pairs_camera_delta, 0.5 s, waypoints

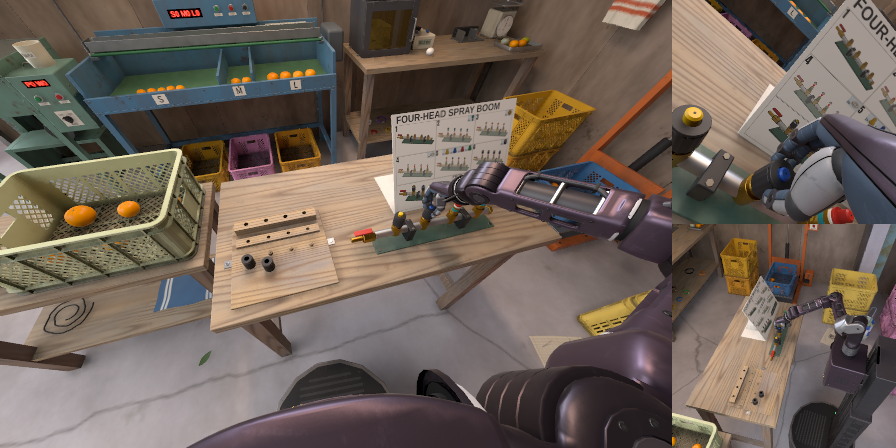R 261 -40 615, 1 62 78, -13 -78 62, 22, tips 12 22 104, 21 56 106, 6 57 105, -8 34 50, -18 33 45. Base. Head -9 52. Camera 567, 0 -61 -79

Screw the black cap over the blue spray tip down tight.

position x=-1 y=-1 z=+1 rotation rx=+0.7 ry=+16.5 rz=+21.5 grip=+4 thumb thumb_x=+0 thumb_y=-3 thumb_z=+0 index index_x=+0 index_y=+3 index_z=+0 middle middle_x=+0 middle_y=+3 middle_z=+0 ring ring_x=+0 ring_y=+0 ring_z=+0 little little_x=+0 little_y=+0 little_z=+0 | base forward=+0 left=+0 turn_left=+0.0
